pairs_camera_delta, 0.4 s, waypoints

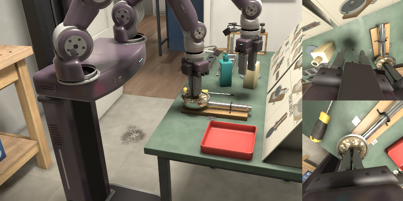R 160 -34 1144, 8 89 46, 55 34 -76, 10. L 356 -117 1170, 6 89 45, -77 33 -55, 45. Base. Camera 577, -7 -89 -45

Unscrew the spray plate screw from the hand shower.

R: position x=+0 y=+0 z=+0 rotation rx=-0.6 ry=-6.4 rz=-3.2 grip=-10 | L: position x=+0 y=+0 z=+0 | base forward=+0 left=+0 turn_left=+0.0
